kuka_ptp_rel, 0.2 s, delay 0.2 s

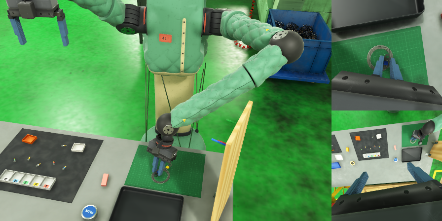R joints 141 38 -124 76 -54 100 -150, 823 -337 583, 0 0 -100, 0 100 0, 110. L joints 106 21 -125 102 81 -45 54, 800 -35 20, 29 -18 -94, -52 -85 0, 18. Torso joints 654. Camera 1516 42 925, -77 -5 -64, -7 100 0

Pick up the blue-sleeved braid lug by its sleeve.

L: PTP_REL {A1 -0.05, A2 0.28, A3 0.00, A4 -0.23, A5 0.22, A6 0.04, A7 -0.60}
